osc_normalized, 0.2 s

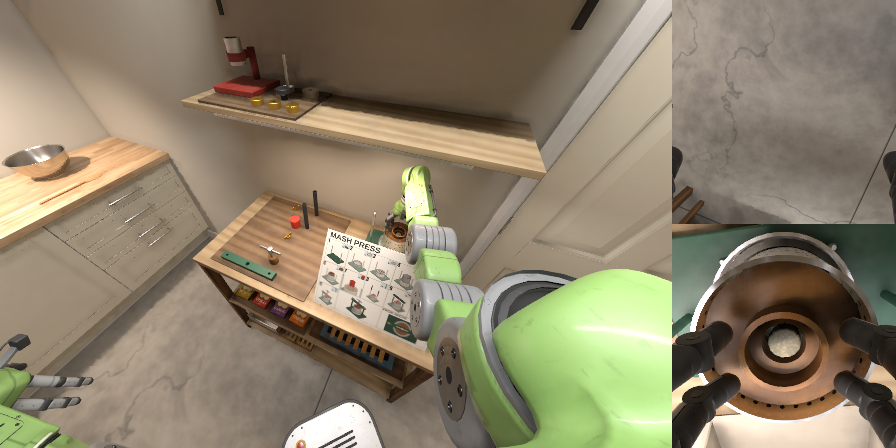R 598 -499 996, 0 1 -100, -77 -64 -1, 62, tips 18 -37 147, 18 41 147, -18 40 147, -18 -37 147. L 422 539 1076, 27 6 -96, -49 -85 -19, 126, tips 18 74 147, 18 -74 147, -18 -74 147, -18 74 147. Base. Head -21 46. Camera 110 -29 1679, 65 -25 -72, -36 -93 0

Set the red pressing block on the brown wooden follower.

[0.001, -0.001, 0.138, 0.000, 0.000, 0.000, 0.07, 0.000, 0.000, 0.000, 0.000, -0.015, 0.000, 0.000, -0.012, 0.000, 0.000, 0.000, 0.000, 0.000, 0.000, 0.000, 0.000, 0.000, 0.000, -1.00, 0.000, 0.000, 0.000, 0.000, 0.000, 0.000, 0.000, 0.000, 0.000, 0.000, 0.000, 0.000, 0.000, 0.000, 0.000, 0.000, 0.000]
